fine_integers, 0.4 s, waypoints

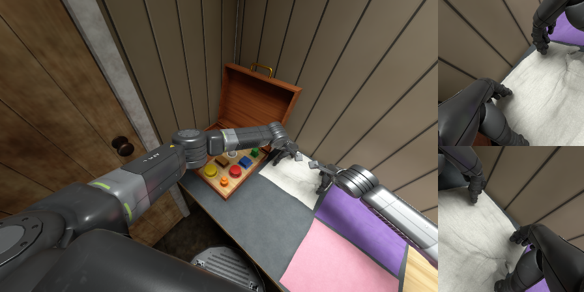R 491 -277 852, 1 1 -100, 97 -26 1, 82, tips 15 -1 124, 21 94 125, 4 98 125, -12 100 122, -28 95 107. L 568 -129 851, 1 0 -100, -71 70 -1, 92, tips 15 8 124, 20 -96 127, 4 -102 125, -13 -102 121, -27 -97 106. Base. Head 18 48. Camera 74 22 1429, 62 21 -75, 31 -95 -1
49091,-27688,85200,24909,19125,193,8186,1496,-93,12420,2132,9400,12508,368,9786,12497,-1247,9959,12168,-2763,9482,10711,56802,-12905,85113,-12086,28955,-108,9173,1491,799,12401,2045,-9594,12703,382,-10153,12540,-1284,-10181,12115,-2744,-9682,10613,0,0,0,3158,8390

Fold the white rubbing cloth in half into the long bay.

48805,-27650,85067,25230,18852,666,5150,1491,1305,12411,2130,7998,12499,370,7859,12498,-1243,7980,12169,-2723,8341,10923,56713,-12789,84979,-12902,28615,-159,8722,1491,397,12428,2141,-10195,12526,380,-9916,12513,-1284,-9927,12121,-2811,-9930,10483,-4,-2,1,3160,8388
